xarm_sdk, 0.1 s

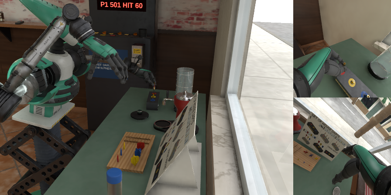R 403 -327 406, 0 0 -100, 100 0 0, 96, tips 15 -12 123, 21 106 124, 4 106 125, -13 107 122, -28 104 102. L 454 515 115, 63 -30 -72, -42 -91 2, 0, tips 15 -37 124, 16 -55 126, 7 -44 64, -10 -42 58, -22 -41 52. Base. Camera 662 -1153 669, -14 92 -36, 99 16 2
right.set_servo_cartesian([402.7, -326.6, 406.0, 179.9, -0.2, 89.9])
right.set_gripper_position(850)
right.move_thumb(15.0, -12.1, 123.1)
right.move_index(21.1, 105.7, 124.2)
right.move_middle(4.0, 106.3, 125.3)
right.move_ring(-12.5, 106.7, 121.6)
right.move_little(-28.1, 104.4, 102.2)
left.set_servo_cartesian([454.1, 515.2, 114.7, 178.2, -44.1, -23.3])
left.set_gripper_position(0)
left.move_thumb(15.2, -36.6, 124.3)
left.move_index(16.1, -55.0, 125.5)
left.move_middle(6.8, -44.5, 64.5)
left.move_ring(-10.4, -41.8, 57.6)
left.move_little(-21.8, -41.4, 52.5)
base.move(0.0, 0.0, 0.0)

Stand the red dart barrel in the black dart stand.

right.set_servo_cartesian([402.8, -326.7, 406.0, 179.9, -0.2, 89.9])
right.move_thumb(14.9, -12.0, 123.1)
left.set_servo_cartesian([455.0, 514.5, 108.6, 179.8, -45.0, -24.5])
left.move_thumb(16.1, -43.9, 122.3)
left.move_index(18.0, -47.7, 123.7)
left.move_middle(6.8, -44.5, 64.4)
left.move_ring(-10.6, -42.0, 57.5)
left.move_little(-21.0, -40.5, 53.0)
base.move(0.1, 0.0, 0.0)
